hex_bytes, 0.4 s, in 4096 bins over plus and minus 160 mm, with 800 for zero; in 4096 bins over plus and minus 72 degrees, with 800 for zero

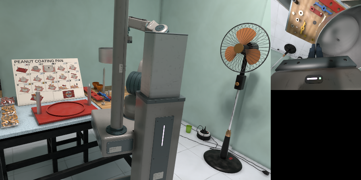R -76 160 1446, 2 100 0, -92 2 39, 4. Base. Camera 489, 2 29 96, 100 -7 0

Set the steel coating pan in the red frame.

CC785F82C80A7FC7C9FF7800800800
